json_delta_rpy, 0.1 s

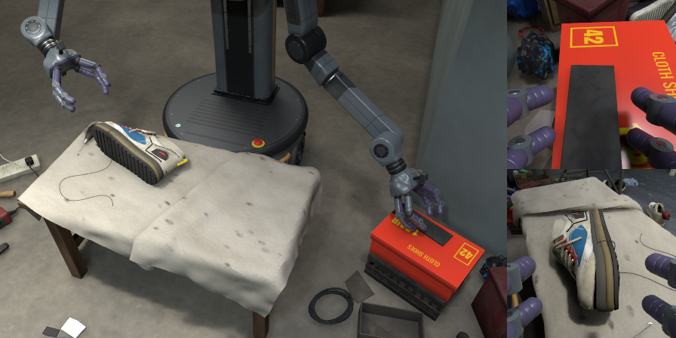R 478 -282 566, 34 81 -48, 92 -39 0, 102, tips 22 -61 176, 22 60 176, -22 60 176, -22 -60 176. L 334 783 239, 34 66 -67, 88 -47 -2, 72, tips 22 46 176, 22 -45 176, -22 -45 176, -22 46 176. Camera 1419 614 1372, -68 -26 -69, -34 94 -1

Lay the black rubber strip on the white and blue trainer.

{"right": {"grip": 0.68}, "left": {"grip": 0.44, "thumb": {"thumb_x": 0.0, "thumb_y": -4.2, "thumb_z": 0.0}, "index": {"index_x": 0.0, "index_y": 4.4, "index_z": 0.0}, "middle": {"middle_x": 0.0, "middle_y": 4.4, "middle_z": 0.0}, "ring": {"ring_x": 0.0, "ring_y": -4.9, "ring_z": -0.4}}}
